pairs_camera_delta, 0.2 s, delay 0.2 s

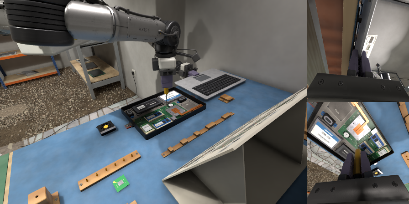R 49 -71 603, 7 84 54, 5 54 -84, 16. L 244 -154 943, 55 42 -72, -6 -84 -54, 5. Base. Camera 406, -7 -84 -54

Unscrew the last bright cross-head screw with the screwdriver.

R: position x=+0 y=+1 z=-2 rotation rx=+3.7 ry=+47.3 rz=+30.3 grip=-16 | L: position x=+0 y=+0 z=+0 rotation rx=-0.1 ry=+0.1 rz=-0.2 grip=-5 | base forward=+0 left=+0 turn_left=+0.0
